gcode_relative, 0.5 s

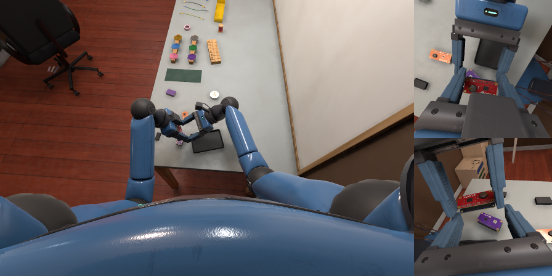R 470 79 875, -22 84 -49, 97 26 0, 80. L 459 89 907, 14 -44 -89, -96 -26 -2, 64. Camera 92 -2 1585, 43 -2 -90, -4 -100 0

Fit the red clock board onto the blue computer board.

T1 G91 G1 X69.4 Y-80.6 Z15.8 A0.0 B0.0 C0.0 S79.8
T2 G91 G1 X6.7 Y-61.0 Z-32.0 A5.9 B4.3 C37.6 S49.8
